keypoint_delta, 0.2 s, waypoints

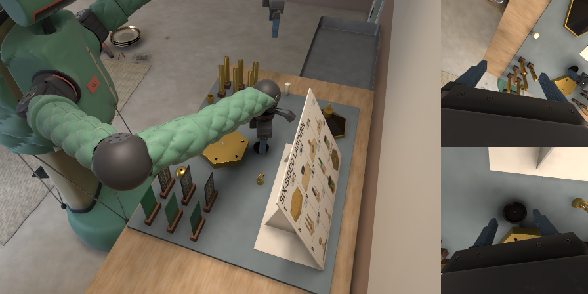R 113 863 781, 0 100 0, -2 0 -100, 75. L 172 636 1145, 0 100 0, -2 0 -100, 110. Base. Camera 918, -3 75 66, 100 3 0

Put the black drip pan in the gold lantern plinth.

R499524499501498502501500502 L500500500500500500500500500 B500500500
